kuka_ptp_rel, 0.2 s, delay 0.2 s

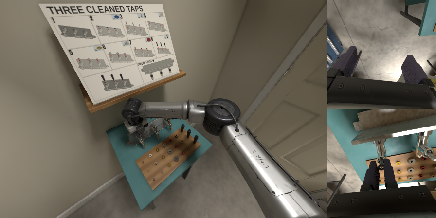R joints 93 13 -98 77 -86 83 -135, 587 -10 939, 2 1 -100, 31 -95 0, 14. L joints -6 122 27 121 127 -89 40, 356 353 1175, 0 0 -100, 0 -100 0, 94. Torso joints 351. Base. Head -19 44. Camera 238 -27 1425, 68 -23 -69, -32 -95 0

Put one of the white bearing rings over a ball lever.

R: PTP_REL {A1 -0.67, A2 -0.12, A3 -0.30, A4 -0.30, A5 -0.49, A6 -0.59, A7 -0.13}
R: GRIP(10.2)
